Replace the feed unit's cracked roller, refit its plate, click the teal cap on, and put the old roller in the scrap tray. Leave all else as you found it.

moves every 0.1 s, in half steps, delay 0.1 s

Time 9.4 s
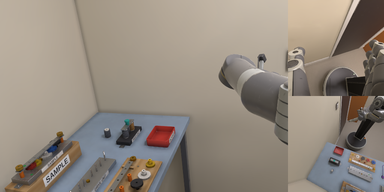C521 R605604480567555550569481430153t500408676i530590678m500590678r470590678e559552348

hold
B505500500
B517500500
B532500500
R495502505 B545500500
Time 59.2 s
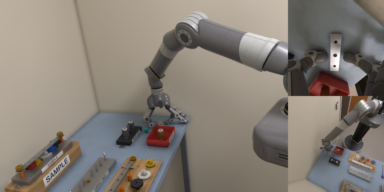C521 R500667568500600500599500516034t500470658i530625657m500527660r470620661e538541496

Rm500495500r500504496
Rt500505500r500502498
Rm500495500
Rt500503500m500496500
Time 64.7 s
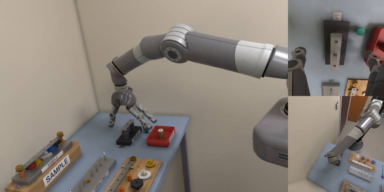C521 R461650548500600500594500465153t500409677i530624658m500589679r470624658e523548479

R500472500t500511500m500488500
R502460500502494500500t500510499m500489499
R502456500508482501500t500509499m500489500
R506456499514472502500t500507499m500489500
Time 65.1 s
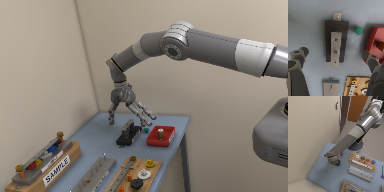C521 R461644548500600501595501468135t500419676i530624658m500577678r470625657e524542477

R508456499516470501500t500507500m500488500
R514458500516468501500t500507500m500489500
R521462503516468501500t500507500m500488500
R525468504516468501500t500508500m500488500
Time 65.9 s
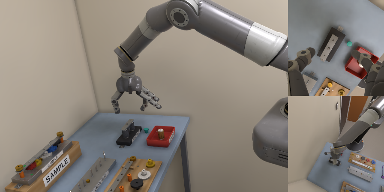C521 R469630550491597523599506514091t500435676i530624658m500549678r470625657e531518466

R538520508516470501500t500510500m500495500
R531528507516468501500t500510500m500495500
R527532506516468501500t500509500
R523536505517468503500t500511500m500498500
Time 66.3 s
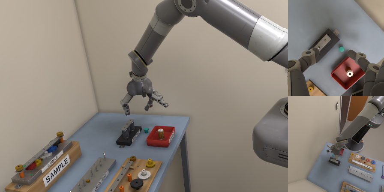C521 R478635552481593533591504542068t500448676i530624658m500539678r470625657e539510468

R519540505517470503500t500507500
R517542503517468503500t500510498i500499501m500483496r500498502
R512544502516468501500t500503500i500501499m500499500r500500499
R508540501514470502500t500508499i500499500m500492498r500499500
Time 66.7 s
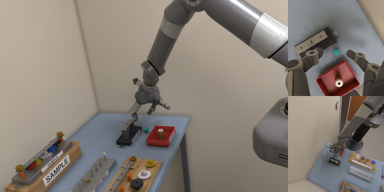C521 R481644553471588538577498563049t500458676i530624658m500530677r470624657e544510476

R504534499513474504500t500502500i500500499m500508501r500501499
R502524500509482503500t500501500i500503497r500503497
R502512500504492501500i500503497r500503497
R500504500i500503497m500503501r500505496
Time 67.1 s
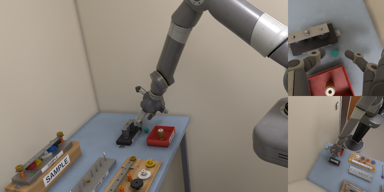C521 R482650553464584540566493575051t500461675i530620661m500535677r470621660e547512483

Ri500503497
Ri500503497r500505496
Ri500503497r500504497
Rr500501498
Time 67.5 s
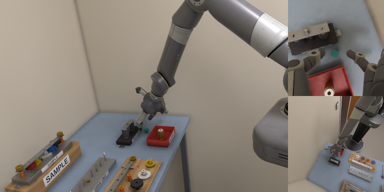C521 R482650553463584540566493575054t500461676i530619662m500538678r470623658e547512484

R500508500t500504500i500507494m500495500
R502524500500498500500
R502534500t500504500m500495500
R502538502t500504500m500495500
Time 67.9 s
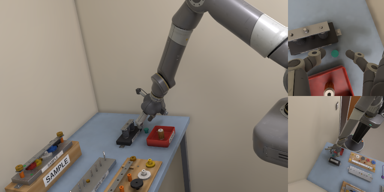C521 R482653553463584540565493575048t500463676i530622659m500534678r470620661e547513485

R502532500t500504500
R502524500t500501500m500498500
R500514500t500509498i500498502m500485496r500504497
Rt500502500i500499500m500499500r500506495
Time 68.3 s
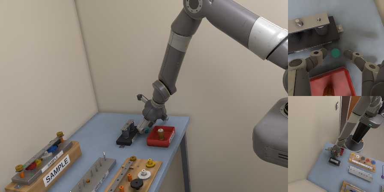C521 R482660553463584540565493576040t500467676i530625657m500529678r470619662e545518488

Rt500508498i500498501m500489497r500503497
Rt500499501i500502498m500507502r500503497
Rt500498501i500503497m500506501
Rt500502502i500505495m500499502
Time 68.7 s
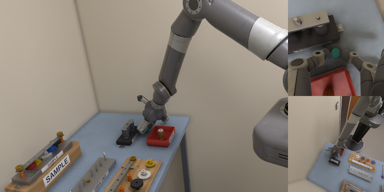C521 R482660553463584540565493576030t500471675i530620661m500524677r470621660e545519488

Rt500503501m500496501
Rt500505500r500503497
Rt500506500m500494500
Rt500506500m500494500
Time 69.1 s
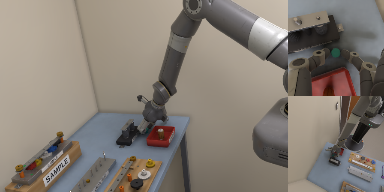C521 R482660553463584540565493576026t500473676i530619662m500523678r470622660e545519488

Rt500505500m500494500
Rt500503499m500494498
Rt500510496i500502498m500483493r500501499
Rt500517493i500498501m500473487r500497503
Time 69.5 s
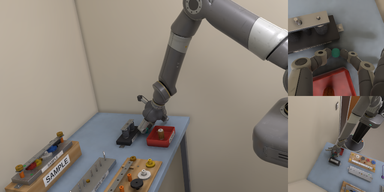C521 R482660553463584540565493576020t500477676i530619662m500519679r470621660e545518488

Rt500519492i500495504m500472486r500493505
Rt500520492i500495504m500471486r500492506
R500498500i500497502r500492506
R500488500t500519492i500497502r500492505
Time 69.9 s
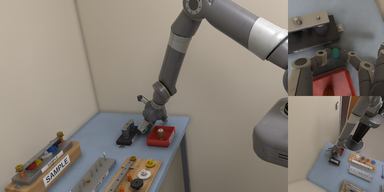C521 R482660553463584540565493576017t500478676i530611668m500518678r470613667e545518488

R500474500500502500500r500494504
R495456497500506500500i500497502
R489438494500510500500i500497502r500496502
R475430486500514500500
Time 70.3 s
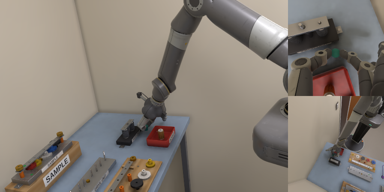C521 R482653553464584541567493574017t500478676i530608670m500518678r470606671e545513482

R460430476500518500500
R446438468500518498500r500496502
R438452463500518498500e446504399
R440470467502514500500r500496502e453516416
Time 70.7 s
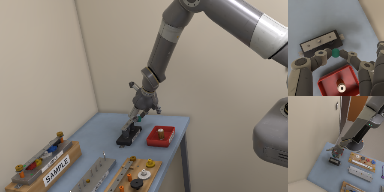C521 R473639547469584544576494565017t500478676i530607671m500518678r470601674e536509461

R458492478502510500500e463522443
R477506485502506500500r500497501
R489504494
R498502498r500497501
